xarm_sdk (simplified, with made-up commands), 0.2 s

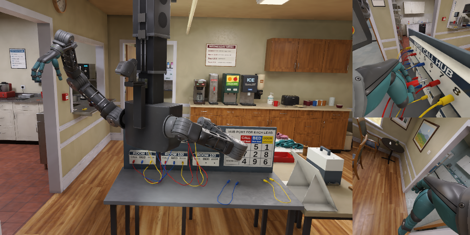R 470 -252 738, 0 0 -100, 100 0 0, 96, tips 15 -12 123, 21 106 124, 4 106 125, -13 107 122. L -374 41 284, -43 -25 -87, -50 86 0, 2, tips 18 -35 106, 18 -59 108, 7 -45 63, -11 -43 56. Base. Camera 1198 952 812, -82 -53 -19, -55 84 3
right.set_servo_cartesian([470.1, -252.3, 738.5, 179.9, 0.0, 90.0])
right.set_gripper_position(850)
right.move_thumb(14.9, -12.0, 123.1)
right.move_index(21.1, 105.7, 124.2)
right.move_middle(4.0, 106.3, 125.3)
right.move_ring(-12.5, 106.7, 121.6)
left.set_servo_cartesian([-374.0, 41.4, 284.5, 179.8, -29.8, -149.7])
left.set_gripper_position(19)
left.move_thumb(17.6, -35.1, 106.0)
left.move_index(18.2, -59.1, 107.7)
left.move_middle(6.7, -45.3, 62.6)
left.move_ring(-10.8, -42.9, 55.7)
base.move(0.0, 0.0, 0.0)

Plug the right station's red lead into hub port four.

right.set_servo_cartesian([470.2, -252.5, 738.5, 179.9, 0.0, 90.0])
left.set_servo_cartesian([-346.6, -8.3, 283.5, 180.2, -30.2, -148.9])
left.set_gripper_position(4)
left.move_thumb(19.3, -44.5, 101.8)
left.move_index(20.1, -48.4, 101.7)
left.move_middle(6.7, -45.3, 62.7)
left.move_ring(-10.8, -42.9, 55.8)
base.move(-0.2, -0.1, 0.0)
